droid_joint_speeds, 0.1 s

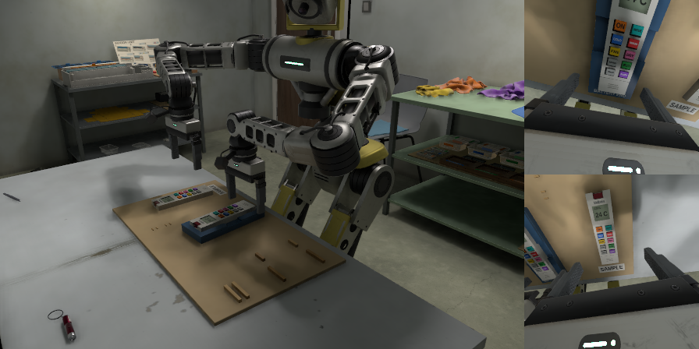R joints 89 47 -99 119 -95 82 -110, 374 -163 837, 0 0 -100, 4 -100 0, 110. L joints 65 25 -89 116 -114 91 93, 318 44 766, 0 0 -100, 4 -100 0, 110. Torso joints 338. Base. Camera 895 872 1250, -56 -74 -38, -79 61 -2

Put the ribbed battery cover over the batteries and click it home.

[0.00, 0.00, 0.00, 0.00, 0.00, 0.00, 0.00, 0.00, 0.09, 0.00, 0.09, 0.08, 0.13, 0.11, 0.05, 0.00, 0.001, 0.000, 0.000, 0.00]
